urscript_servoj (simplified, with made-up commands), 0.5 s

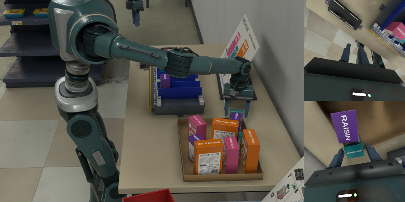R joints 83 42 -102 64 -87 72 -42, 564 -334 924, 0 0 -100, -90 44 0, 66. L joints 90 84 -78 131 98 -99 54, 315 330 1102, 0 0 -100, 11 -99 0, 24. Torso joints 483. Base. Camera -88 -1566 1797, 21 83 -51, 97 -26 -3
right: servoj([1.4401, 0.7324, -1.7817, 1.1113, -1.5255, 1.2595, -0.7312])
right: rq_move(102)
left: servoj([1.5665, 1.4688, -1.3636, 2.2885, 1.7055, -1.7238, 0.9453])
left: rq_move(199)
set_torso([0.483])
set_base([0.000, 0.000, 0.0000])

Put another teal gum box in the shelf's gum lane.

right: servoj([1.4403, 0.7329, -1.7815, 1.1122, -1.5256, 1.2597, -0.7308])
right: rq_move(150)
set_base([0.000, 0.000, -0.0001])
